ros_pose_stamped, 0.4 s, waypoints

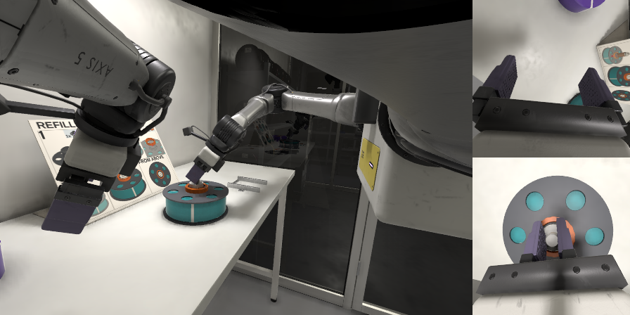R 530 -58 111, 56 19 -81, 34 -94 1, 19. L 465 321 190, 53 11 -84, 68 -65 34, 94. Base. Camera 160 498 304, 38 -90 -19, -92 -39 4
right_pose: {position: {x: 0.5300, y: -0.0577, z: 0.1111}, orientation: {x: -0.936, y: -0.163, z: -0.308, w: 0.050}}
right_gripper: {position: 0.0187}
left_pose: {position: {x: 0.4653, y: 0.3211, z: 0.1903}, orientation: {x: 0.865, y: 0.415, z: 0.273, w: 0.066}}
left_gripper: {position: 0.0939}
base: {forward: 0.0000, left: 0.0000, turn_left: 0.000}

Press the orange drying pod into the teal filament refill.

right_pose: {position: {x: 0.5302, y: -0.0580, z: 0.0894}, orientation: {x: -0.936, y: -0.163, z: -0.309, w: 0.049}}
right_gripper: {position: 0.0000}
left_pose: {position: {x: 0.4656, y: 0.3210, z: 0.1901}, orientation: {x: 0.865, y: 0.415, z: 0.273, w: 0.067}}
base: {forward: -0.0002, left: 0.0000, turn_left: 0.000}
